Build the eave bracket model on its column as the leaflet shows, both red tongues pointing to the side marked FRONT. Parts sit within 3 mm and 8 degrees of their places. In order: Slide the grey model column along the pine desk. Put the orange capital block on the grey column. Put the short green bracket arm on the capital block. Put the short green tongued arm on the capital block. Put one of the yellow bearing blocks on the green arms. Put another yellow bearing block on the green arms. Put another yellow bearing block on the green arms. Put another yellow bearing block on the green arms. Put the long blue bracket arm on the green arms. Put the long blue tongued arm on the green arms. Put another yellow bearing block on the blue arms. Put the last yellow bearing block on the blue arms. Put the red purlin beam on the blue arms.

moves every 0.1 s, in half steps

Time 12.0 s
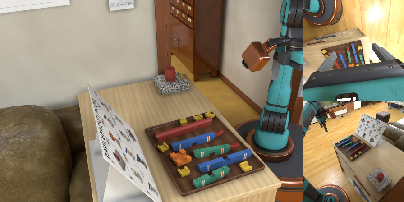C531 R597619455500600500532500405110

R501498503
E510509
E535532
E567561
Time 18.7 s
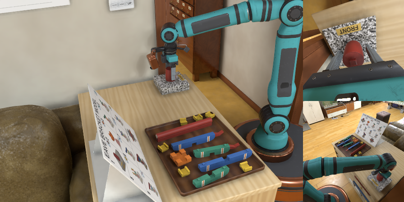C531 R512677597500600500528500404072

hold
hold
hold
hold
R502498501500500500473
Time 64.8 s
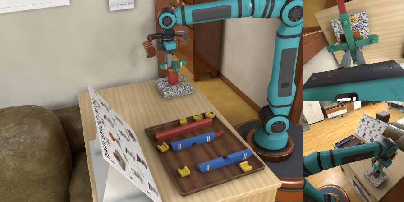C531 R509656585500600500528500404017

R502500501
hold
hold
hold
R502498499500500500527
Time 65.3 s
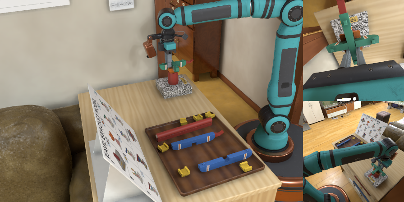C531 R509656586500600500528500404017

hold
hold
hold
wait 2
R502472501
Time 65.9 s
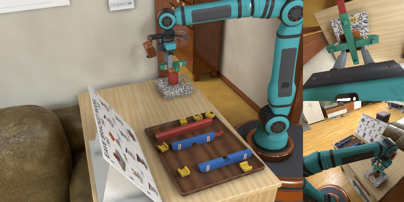C531 R509656585501600500528500404044

R505446497
R514422479500498500500
R531418453500496500500
R554436416500490500500
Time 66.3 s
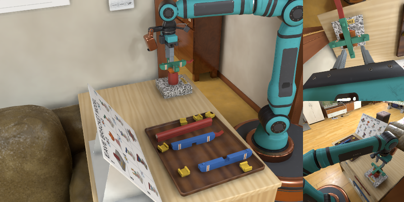C531 R510646583501600500529500404044

R572460388500486500500
R584486369500480500500
R587502363500476500500
R589516360500474500500
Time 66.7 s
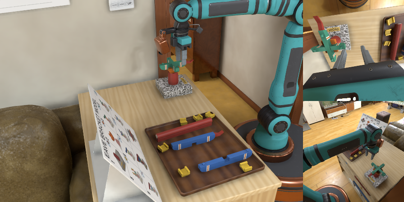C531 R524642560500600501540501408044

R588524361497474501500
R587536364497474501500
R586548367498474499500
R580564373498474499500
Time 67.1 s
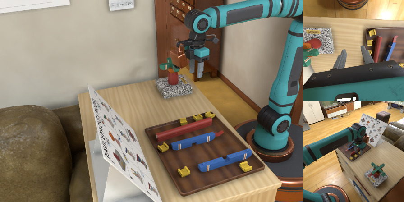C531 R537647540500600501552501415044

R575578381498476499500
R564588401497480501500
R551594421497484500500
R536592447
